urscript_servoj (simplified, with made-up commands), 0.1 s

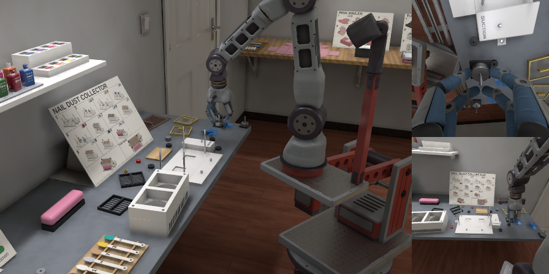R joints 58 2 134 -14 46 15, 461 -315 889, -16 -8 -98, 46 -89 0, 28, tips 18 -21 147, 18 23 147, -18 10 143, -18 -9 143. Torso joints 276. Base. Camera 1489 954 1530, -55 -73 -40, -80 60 0
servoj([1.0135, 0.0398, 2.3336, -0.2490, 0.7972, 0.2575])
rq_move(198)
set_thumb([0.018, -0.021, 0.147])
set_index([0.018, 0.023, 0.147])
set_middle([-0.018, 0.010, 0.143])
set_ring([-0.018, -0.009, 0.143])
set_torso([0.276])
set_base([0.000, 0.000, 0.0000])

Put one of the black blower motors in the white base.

servoj([0.8756, 0.0335, 2.2308, -0.2095, 0.9216, 0.3136])
rq_move(227)
set_thumb([0.018, -0.016, 0.146])
set_index([0.018, 0.015, 0.145])
set_middle([-0.018, 0.015, 0.145])
set_ring([-0.018, -0.013, 0.145])
